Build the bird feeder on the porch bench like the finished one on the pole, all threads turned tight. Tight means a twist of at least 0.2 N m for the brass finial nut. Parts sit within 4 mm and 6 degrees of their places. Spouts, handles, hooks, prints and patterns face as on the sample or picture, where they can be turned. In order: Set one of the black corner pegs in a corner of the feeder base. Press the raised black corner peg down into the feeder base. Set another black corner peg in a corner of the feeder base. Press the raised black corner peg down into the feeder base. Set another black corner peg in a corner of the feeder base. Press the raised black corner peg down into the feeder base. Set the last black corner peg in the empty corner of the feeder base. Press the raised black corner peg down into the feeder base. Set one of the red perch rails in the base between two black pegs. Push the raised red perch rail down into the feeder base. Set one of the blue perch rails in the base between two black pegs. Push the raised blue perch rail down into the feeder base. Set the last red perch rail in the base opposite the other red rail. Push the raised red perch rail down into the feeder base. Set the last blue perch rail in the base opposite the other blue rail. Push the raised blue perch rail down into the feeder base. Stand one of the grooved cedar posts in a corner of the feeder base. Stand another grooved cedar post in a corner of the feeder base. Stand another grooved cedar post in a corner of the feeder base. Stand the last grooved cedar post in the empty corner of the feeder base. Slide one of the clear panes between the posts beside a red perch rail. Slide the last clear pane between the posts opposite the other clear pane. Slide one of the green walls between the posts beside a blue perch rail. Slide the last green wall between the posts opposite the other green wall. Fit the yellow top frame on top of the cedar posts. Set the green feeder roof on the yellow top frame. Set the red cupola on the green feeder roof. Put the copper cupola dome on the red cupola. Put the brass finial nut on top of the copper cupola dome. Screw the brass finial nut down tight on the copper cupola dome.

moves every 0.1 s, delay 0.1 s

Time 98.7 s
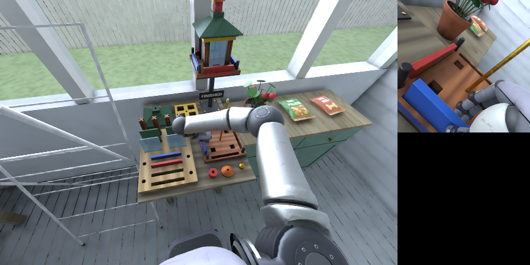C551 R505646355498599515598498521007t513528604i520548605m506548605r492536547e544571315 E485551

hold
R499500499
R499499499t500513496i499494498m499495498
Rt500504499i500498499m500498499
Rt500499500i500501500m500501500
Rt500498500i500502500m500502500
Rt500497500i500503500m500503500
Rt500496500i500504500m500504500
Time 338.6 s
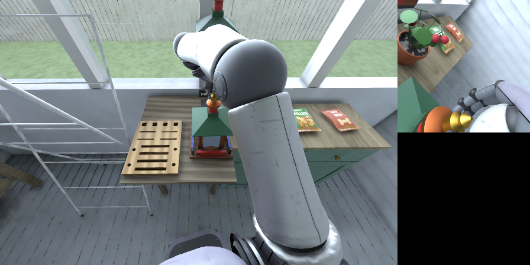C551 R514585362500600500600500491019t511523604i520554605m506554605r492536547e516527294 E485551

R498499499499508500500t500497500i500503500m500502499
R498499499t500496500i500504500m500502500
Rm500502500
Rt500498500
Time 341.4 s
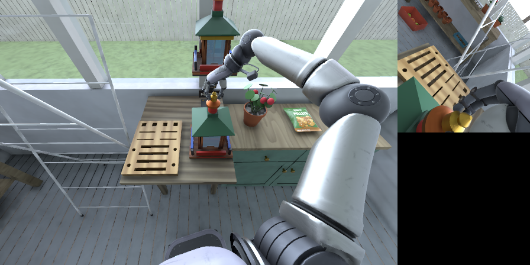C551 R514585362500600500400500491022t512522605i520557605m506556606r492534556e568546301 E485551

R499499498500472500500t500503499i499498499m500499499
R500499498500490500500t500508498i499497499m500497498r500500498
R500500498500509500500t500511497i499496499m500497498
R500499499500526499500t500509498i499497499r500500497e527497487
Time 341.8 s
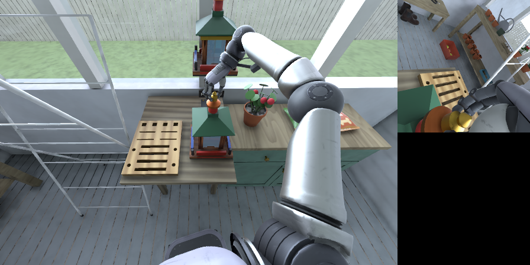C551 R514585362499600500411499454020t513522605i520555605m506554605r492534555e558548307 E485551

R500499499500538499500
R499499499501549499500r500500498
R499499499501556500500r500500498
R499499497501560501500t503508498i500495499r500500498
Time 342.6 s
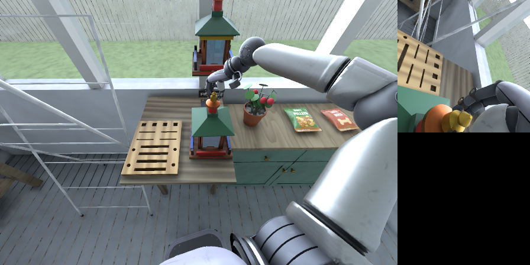C551 R514586362500600499423501563018t510524604i520555605m505553605r492534550e576537289 E485551

R497498498501562500500m500497499e439440475
R498498498501562500500
R498498499501562499500
R498498499501563499500i500495498r499501499e420479493
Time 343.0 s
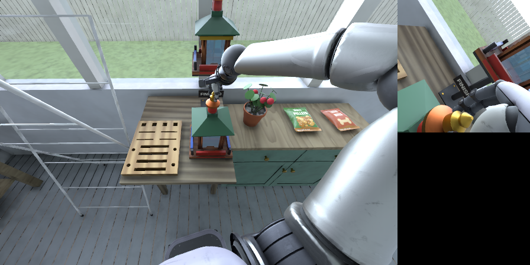C551 R514586362499600499487501599018t510524604i519554606m505553605r492535548e558517281 E485551

R498498500501563499500
R498498500501563499500
R498498500500563499500e444516517
R497498501500563499500
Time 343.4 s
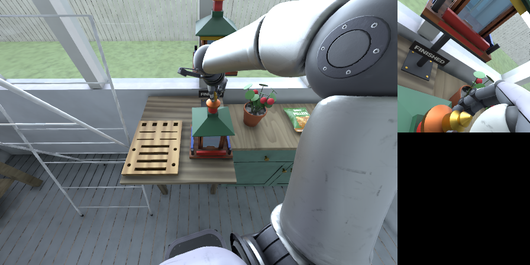C551 R515586362499600500560501580018t511524604i520554605m505553605r491536547e532512281 E485551

R497498501500561499500
R497498501500556499500
R497498500500549499500t504508498i499497499m500498499e481533529
R498498500500539499500t502503500i500499500m500499500
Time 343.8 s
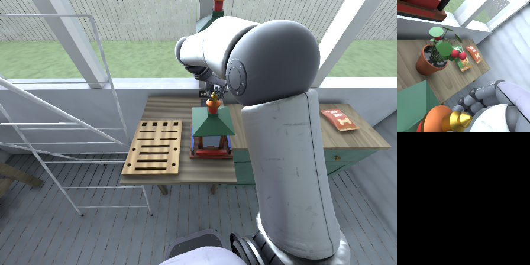C551 R515586362500600500598500518018t511523604i520554605m505553605r491536547e518522289 E485551

R498498500500528500500t500499500i500501500m500501500
R498499500500510500500t500497500i500502500m500501500
R498499500500492500500t500497500i500503500m500503500
R499499499500474500500t501497500i500503500m500502499
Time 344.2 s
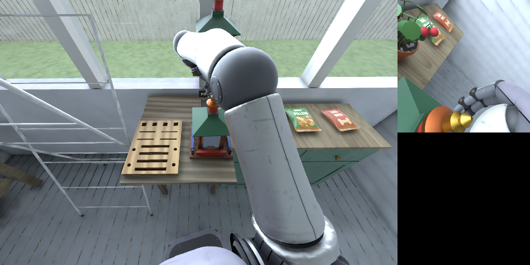C551 R514585362500600500598500481022t510522604i520556605m505556606r491536547e515529295 E485551

R499499498500462500500m500502499
R499499498500451500500t500499500e519468473
R499498498500444500500
R499498499500440500500t501500500m500502500r500499502
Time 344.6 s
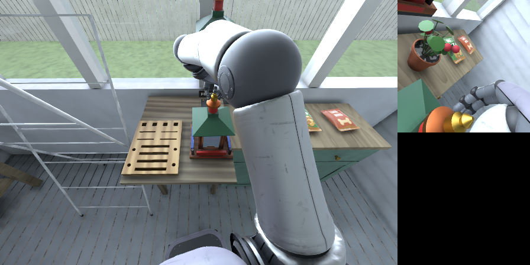C551 R514586362500600500598500521027t511519604i520559605m505558605r491536547e518521288 E485551

R499499499500438500500i500501500r501498505e545477477
R499500499500438500500r501498506
R499500499500438500500
R499499499500438500500r500500504e572505498
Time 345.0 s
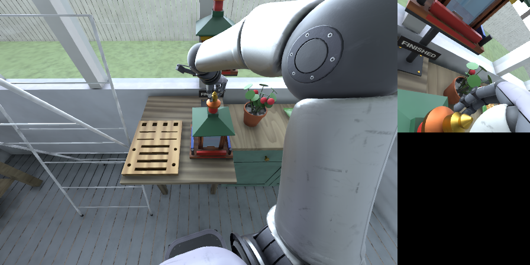C551 R514585362500600499556500583028t512519604i520560605m505560605r492534551e533512280 E485551

R499499499500438500500
R499499499500439501500
R499500500501439501500
R500500500501439501500
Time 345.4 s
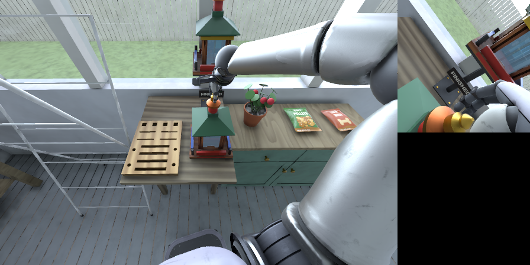C551 R514585362500600499484501599028t512519604i520560605m505560605r492534555e559517281 E485551

R501499500501438500500t501499500
R501499500500438500500
R501499500500437500500
R500499500500437501500
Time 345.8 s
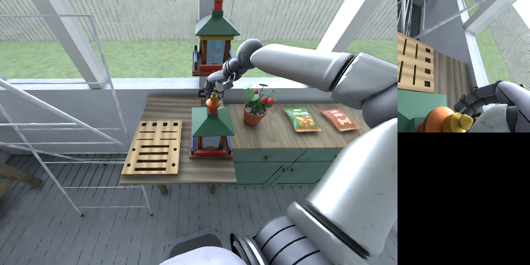C551 R514585362501600499421501561029t512518604i520560605m505560605r492534555e576537290 E485551

R499499499501438501500t500503500i500496500m500497500
R498499499501443501500t500509500i500495500m500496500
R498500498501450501500
R498500498500460500500t500503500i500495500m500496500
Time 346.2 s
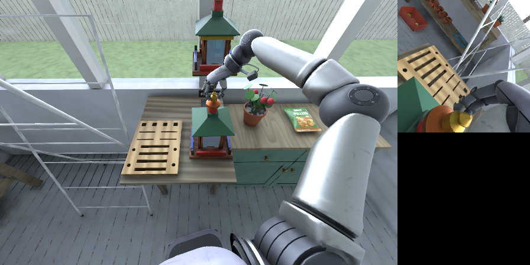C551 R514585362500600500400500490024t513521604i520557605m505558605r492534555e568546301 E485551

R498499498500471500500t500498500i499500500m500496500
R498499499500483500500t499501500i500499500m500501500
Rt499507498i499498499m500500499
Rt500512498i500495499m500498499r500500498
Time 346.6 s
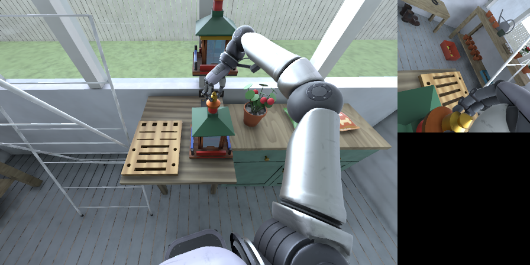C551 R514585362499600499412499452022t513521605i520555605m505555605r492534555e557549307 E485551

Rt500514497i499494499m500496499
Rt500512497i499494498r500500497
R498499499501501499500t500512497i499494498m500496499
R498499499501507499500r500500498
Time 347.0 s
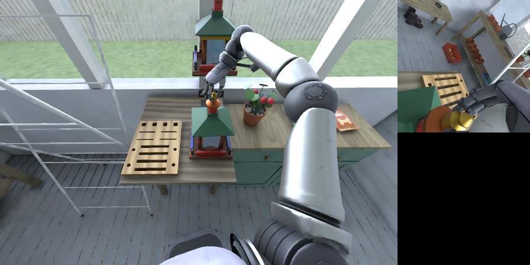C551 R514585362499600499413499451019t514523605i520554605m505555605r492534553e557549307 E485551

R499499499501516499500r500500498e519498492
R499499499501528499500r500500498
R499499499500539499500
R499499499500549500500r500500498
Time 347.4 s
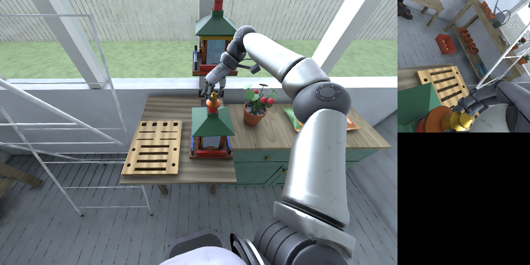C551 R514585362501600500406501466019t513523605i520554605m505554605r492534551e562548305 E485551

R499499499501556500500
R499499499501560501500e531482469
R498499500501562501500r500501498
R498499500501562501500
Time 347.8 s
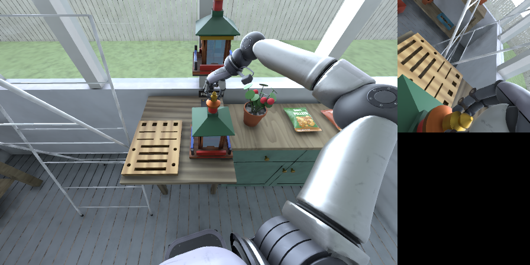C551 R514585362502600500405502530019t512523605i520554605m505555605r492534549e575542295 E485551

R498499500501562501500
R498499500501562501500e460443474
R498499500501562501500t503512497r500501500
R499499500501563501500
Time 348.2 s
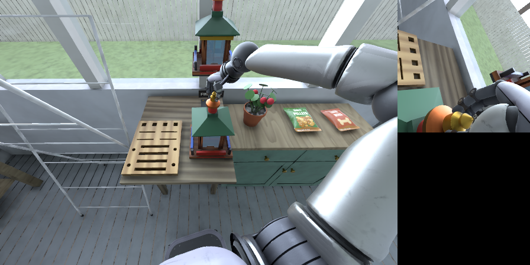C551 R514586362501600500451501587019t512523605i520554605m505555605r492535547e570526285 E485551

R499499500501563500500e419464486
R499499500501563500500
R499499500501563500500
R499499500501563500500t503512497m500495498e437506510
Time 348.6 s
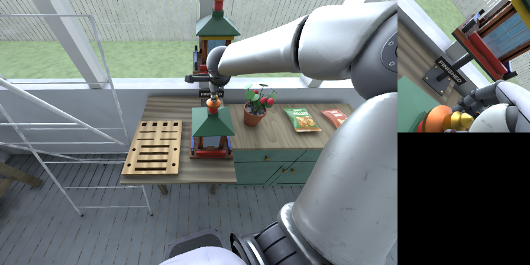C551 R514586362501600500525500597018t513523605i520554605m505555605r492536547e544512280 E485551

R499499500501562500500
R499499500501562500500
R499499499501561500500
R499499499501556500500e474532529
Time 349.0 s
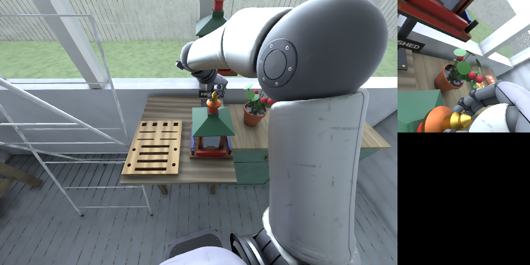C551 R515586362501600500586499551018t513523605i520554605m505555605r492536547e524516284 E485551

R499499499500549500500t502509497i499497499m500496498
R499499499500539500500t501503500i500499500m500498500
R499499499500527500500t500499500i500501500m500501500
R499499499500509500500t500497500i500502500m500502500
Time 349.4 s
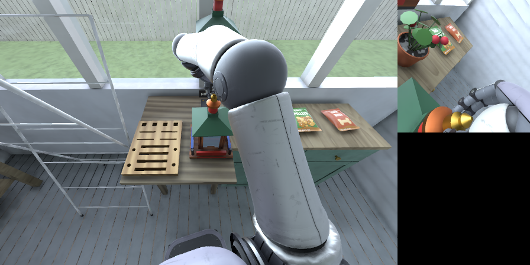C551 R514586362501600500600499491019t513523605i520554605m505555605r492536547e515527294 E485551

R499500498500491500500t500496500i500503500m500502500
R499499498500474500500t500495500i500504500m500503500
R499499498500462500500
R500499499500452500500m500501500r500499502e520469473
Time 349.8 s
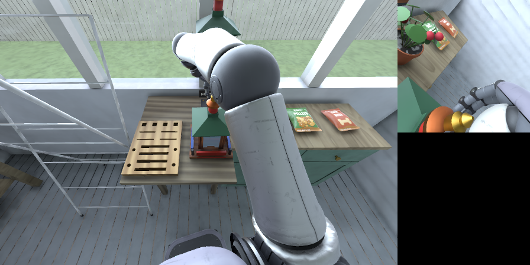C551 R514586362501600500600499494026t513520605i520557605m505558605r492536547e515527293 E485551

R500499499499445500500r500499504
R500499499499440500500t500501500r500498505
R500499498500439500500i500501500m500501500r500499505e545476477
R499499498500439500500r500499504
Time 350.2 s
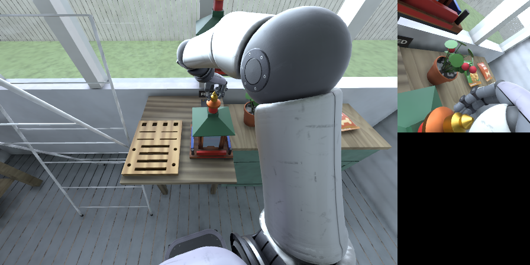C551 R514586363501600500584499555029t513518605i520559605m505559605r492534551e524516284 E485551

R498499499500439500500r500500503
R498499499500439500500e570504497
R499499499500439500500
R499500499499439501500
